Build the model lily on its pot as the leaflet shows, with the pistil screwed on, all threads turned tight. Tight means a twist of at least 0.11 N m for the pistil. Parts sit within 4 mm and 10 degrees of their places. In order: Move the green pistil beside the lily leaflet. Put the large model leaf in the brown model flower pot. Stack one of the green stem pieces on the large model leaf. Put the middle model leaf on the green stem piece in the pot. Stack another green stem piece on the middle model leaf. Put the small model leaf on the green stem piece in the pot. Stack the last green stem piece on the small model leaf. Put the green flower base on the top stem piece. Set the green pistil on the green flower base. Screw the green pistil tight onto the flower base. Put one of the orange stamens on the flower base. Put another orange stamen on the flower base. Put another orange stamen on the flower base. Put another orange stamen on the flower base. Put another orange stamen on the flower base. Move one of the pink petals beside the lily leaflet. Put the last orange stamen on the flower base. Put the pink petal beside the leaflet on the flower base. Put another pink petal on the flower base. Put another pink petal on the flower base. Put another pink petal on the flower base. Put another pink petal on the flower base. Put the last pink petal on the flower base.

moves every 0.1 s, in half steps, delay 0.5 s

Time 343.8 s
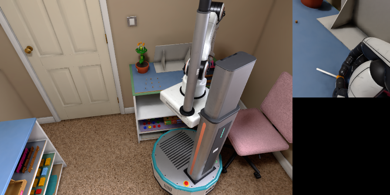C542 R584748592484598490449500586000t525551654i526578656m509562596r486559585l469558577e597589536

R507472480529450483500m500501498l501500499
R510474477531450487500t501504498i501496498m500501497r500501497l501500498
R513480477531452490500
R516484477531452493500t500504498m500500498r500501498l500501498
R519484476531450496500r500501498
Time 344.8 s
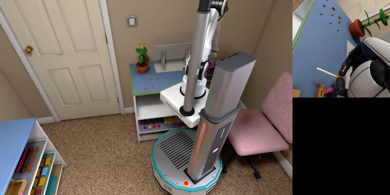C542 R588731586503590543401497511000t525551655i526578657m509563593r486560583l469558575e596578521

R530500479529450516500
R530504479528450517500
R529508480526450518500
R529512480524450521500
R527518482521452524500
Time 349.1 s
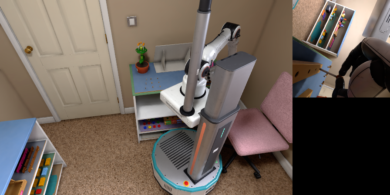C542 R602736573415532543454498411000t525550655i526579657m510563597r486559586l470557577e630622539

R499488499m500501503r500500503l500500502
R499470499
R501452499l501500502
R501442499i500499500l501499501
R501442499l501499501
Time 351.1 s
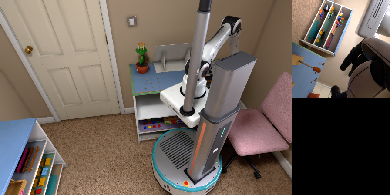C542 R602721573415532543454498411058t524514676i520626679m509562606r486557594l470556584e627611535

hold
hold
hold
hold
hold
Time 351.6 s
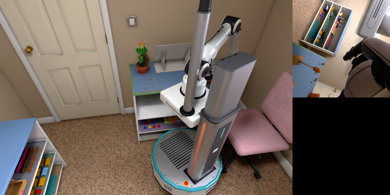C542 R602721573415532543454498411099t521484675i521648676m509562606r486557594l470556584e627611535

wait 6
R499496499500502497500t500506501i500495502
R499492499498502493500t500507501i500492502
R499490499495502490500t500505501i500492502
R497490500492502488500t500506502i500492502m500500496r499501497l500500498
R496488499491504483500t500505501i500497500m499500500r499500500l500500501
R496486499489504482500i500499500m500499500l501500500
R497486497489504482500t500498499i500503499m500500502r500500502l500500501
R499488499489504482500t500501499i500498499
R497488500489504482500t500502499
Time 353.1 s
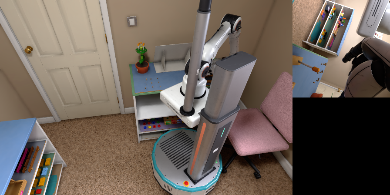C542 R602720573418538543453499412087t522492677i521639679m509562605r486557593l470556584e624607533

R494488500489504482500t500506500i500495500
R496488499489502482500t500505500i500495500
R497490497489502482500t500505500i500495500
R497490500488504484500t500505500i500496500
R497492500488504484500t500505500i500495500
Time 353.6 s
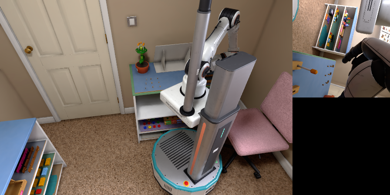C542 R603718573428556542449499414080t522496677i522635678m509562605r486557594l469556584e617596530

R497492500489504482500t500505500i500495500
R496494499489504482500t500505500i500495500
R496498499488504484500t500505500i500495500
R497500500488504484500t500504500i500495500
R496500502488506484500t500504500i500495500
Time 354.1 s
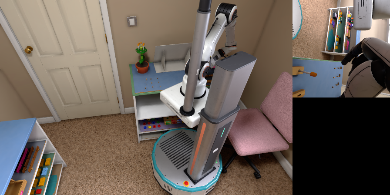C542 R603717573439570538446498416070t522504677i522629678m509562605r486557594l469556584e612591528

R494500500488504484500t500504500i500495500
R494502500486504482500t499504500i499495500
R496502502486504482500t500504500i500495500
R496500502488504484500t500504500i500496500
R497502500488504484500t500504500i500495500
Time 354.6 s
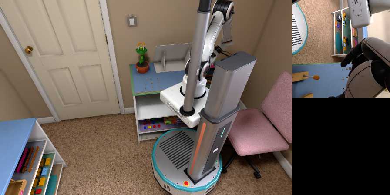C542 R603717573455584531442498419058t522511677i522619678m509562605r486557594l469556584e604585526

R496504499488504484500t500504500i500496500
R494504500488504484500t500506500i500495500
R494504500488504484500i500496500
R494504503488504484500t500504500i500495500
R496504502487504485500t500504500i500496500
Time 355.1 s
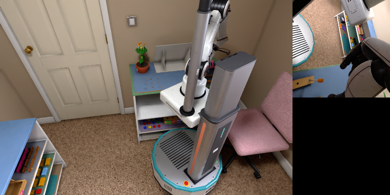C542 R603718573470593521439498421048t522517677i521612678m509562605r486557594l469556584e599583527

R496504502488504486500t500505500i500495500
R496504502489504488500t500505500i500495500
R497504500491504489500t500505500i500495500
R497504500492504490500t500505500i500495500
R497504500494502492500t500507500i500494500
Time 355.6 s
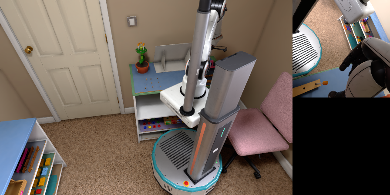C542 R603720573484598511436499423039t522524677i522606678m509562605r486557594l469556584e596583529

R497504500495500493500t500511500i500490500
R499502499496502496500t500511500i500494500
R499500499497502497500t500505500i500494500
R499500499t500504500i500496500
Rt500501499i500496499l501500500
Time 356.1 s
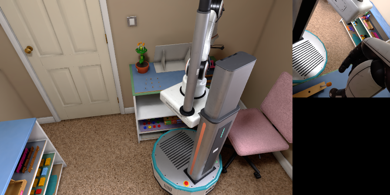C542 R603722573496600501433498426026t522533677i522598678m509562605r486557594l469556584e593585533

Rt500506498i500493498m500500496r500501496l501500497
Rt499500500i499499500m500500501r500501500l501500500
Rt500502500i500497500m500500499r500500499l500500499
Rt500503500i500497499m500500496r500501496l500501497
R500498497t500500501i500502500m500500501r500500501l500500501
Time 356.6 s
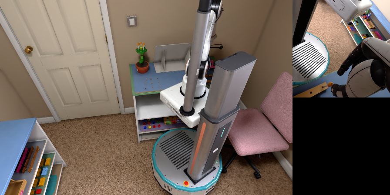C542 R603723573499600499433498426010t522543677i522588678m509562605r486557594l469556584e593585534

Rm500500503
Ri499505501r500500503l500500502
Rr500500501l501500501
hold
R497512500499500499500
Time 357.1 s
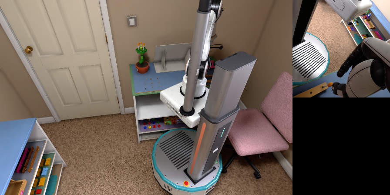C542 R603722573499600499433498426004t522547676i523583677m509562602r486558590l469556582e593585534

R494534503494500497500
R493546505493500496500i500501500m499500500
R494544503
R499534499499498499500
R500526497
R499516499i500501500
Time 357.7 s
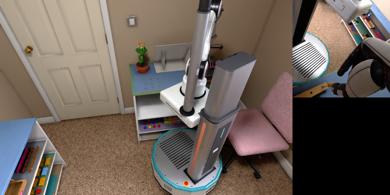C542 R603725572499600498433498426009t521545677i522588678m509562606r486557594l470556585e593588536

R499506499
hold
Ri500501501m499500500
Rt500507500i501497501
hold
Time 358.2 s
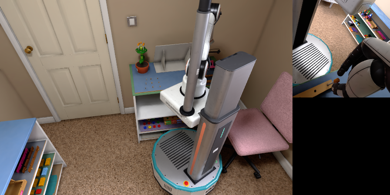C542 R602734573501600494433496426009t521544677i522588678m508562606r486557594l470556585e594593542

Rt500507500i501494500
Rt500506500i501494500
Rt500506500i501494500
Rt500503499i500497499m500500499
Rt500506497i500493497m501500496r500500497l500500497
Rt501507497m501500495r500500496
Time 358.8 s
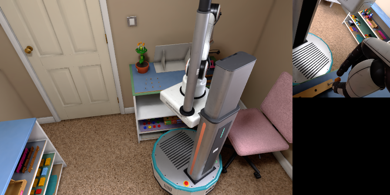C542 R602735573501600495433497426003t521550677i524586679m507562606r486557594l470556585e594593542

R499496499t501509498i500492498m501500495r500500496l501500496
R499488499m500500496r500500496l501501496
R500482500m501500496r500500496
R501482499m501500496r500501496l500501497
R500478497m501500496r500501496l500501497
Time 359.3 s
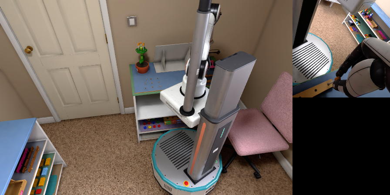C542 R602735573501600495433497426000t521553677i524581678m508562603r486557592l470556583e594593542

R499468499t501508497m500500496r500501496l500501497
R499470499m500500496r499501497l500501497
R500486497
Rr499502499
hold
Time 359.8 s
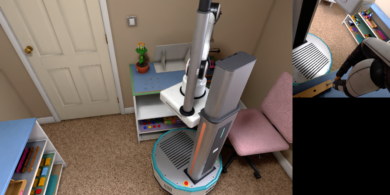C542 R602732573501600495433497426000t521553677i523582679m509563597r486557586l470557578e594592541

R499498499
R489488503501498499500
R469474510504492498500
R444460520508484497500
R424452528511476497500
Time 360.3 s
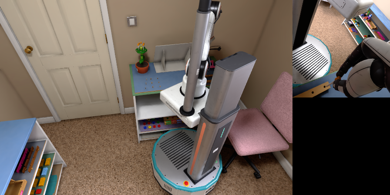C542 R602727573501600495433497426000t521553677i523582679m509563592r486559582l469558574e593589538

R414452530513482498500
R414454530517496502500
R421458528522516506500
R433464523523538510500
R443470518523550513500
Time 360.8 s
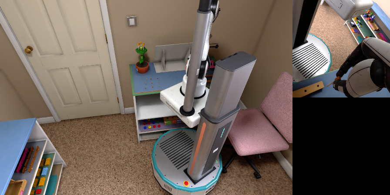C542 R594721577503600500440502420000t521553677i523582679m509563592r485560582l469558574e584583534

R447472517522554514500
R446472518522554514500
R446472518521556516500
R446472518521556516500t500508498i501491497m500501499
R444474520519554515500
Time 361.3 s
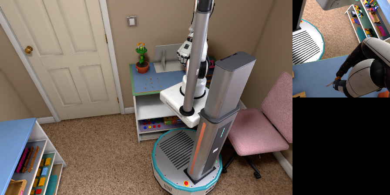C542 R573710585503598517430514430000t521553677i523582679m509563592r485560582l469558574e576574521

R440472521520554513500
R436470523520554513500
R433468523519554515500
R428468526518556513500
R426468528513556512500
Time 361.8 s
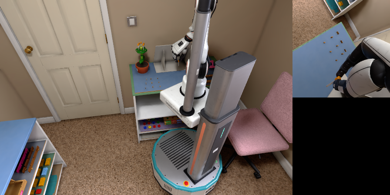C542 R557703592506594533404514476000t521553677i523581679m509563592r485560582l469558574e573568504

R428466529506556514500
R431466529502554515500
R436466529501550517500
R440466527502550518500
R445466525502546518500
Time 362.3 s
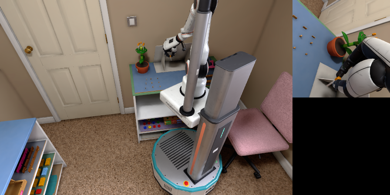C542 R539695599517589541405505529000t521553677i523581679m509564591r485560582l469558574e568565490

R447466525504542517500
R448466528502546518500
R439466531500552521500
R435468533497552521500
R435472533495552520500
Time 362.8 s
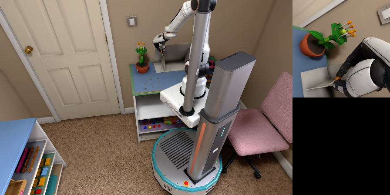C542 R521689607524592531431494572000t521553677i523581679m509564591r485560582l469558574e565565492

R436472532491552522500
R435472533490550523500
R429472533493538520500
R424474534497524519500
R435480527501510511500
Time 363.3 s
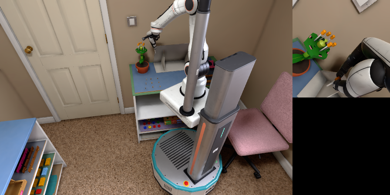C542 R506681613520596521468486594000t521553677i523581679m509564591r485560582l469558574e559567498

R453490519503500506500
R478496510
R494498503
hold
hold
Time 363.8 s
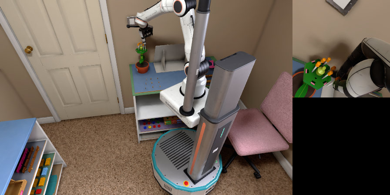C542 R484674623505600507511492599000t521553677i523581679m509564591r485560582l469558574e544574511

hold
hold
R506498500t499508498
hold
hold
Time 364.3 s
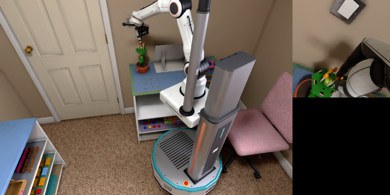C542 R479674625504600509510491599000t521553677i523581679m509564591r485560582l469558574e543575513

hold
R501496501494500503500
R501496501490500505500t502509498i501493498
R501498501490500502500
R500498500492500503500
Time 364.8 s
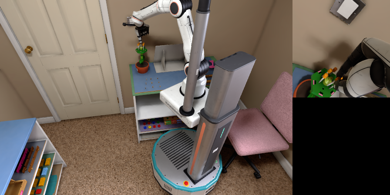C542 R480674625504600509510491599000t519552677i523581678m509564591r485560582l469558574e543575513

R500498500
hold
hold
Rt503508498
hold
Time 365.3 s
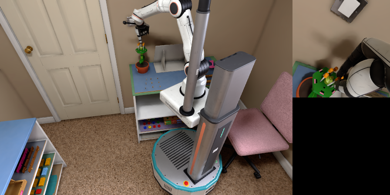C542 R479674625502600502510498599000t519553677i523581679m509564591r485560582l469558574e543576514

R501506496
R501514493
R500516494
R501512499
R506514503
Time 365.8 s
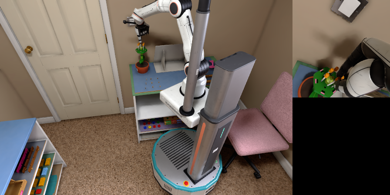C542 R479674625501600501510498599000t519553677i523581679m509564591r485560582l469558574e543576514

R509516505
R507512504
R503504500
hold
hold
